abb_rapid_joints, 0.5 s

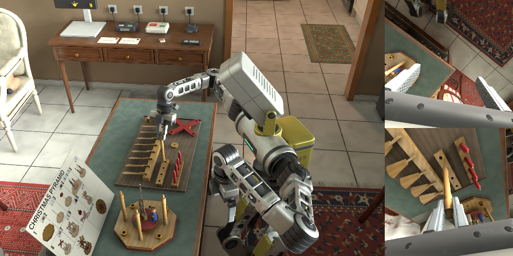R joints 107 92 -100 117 100 -78 -23, 374 -366 1007, 23 25 -94, -74 67 0, 16. L joints 117 60 -80 122 -60 110 -112, 310 229 1150, 0 0 -100, 0 100 0, 110. Torso joints 420. Base. Camera 657 1003 2097, -24 -76 -60, -95 32 -2
T_ROB_R: MoveAbsJ [106.7,92.1,-100.2,116.8,100.3,-77.9,-23.3], vmax, fine, tool0;
T_ROB_R: g_MoveTo 16.2;
T_ROB_L: MoveAbsJ [116.6,60.3,-79.7,121.8,-59.7,110.2,-111.8], vmax, fine, tool0;
T_ROB_L: g_MoveTo 110.0;
Set_torso [419.6];
Set_base [0.0,0.0,0.0];

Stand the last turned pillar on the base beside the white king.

T_ROB_R: MoveAbsJ [107.9,68.5,-102.3,114.5,98.7,-71.4,-2.4], vmax, fine, tool0;
T_ROB_R: g_MoveTo 0.4;
T_ROB_L: MoveAbsJ [116.6,60.3,-79.6,121.7,-59.6,110.2,-111.8], vmax, fine, tool0;
Set_base [-0.2,0.0,0.0];
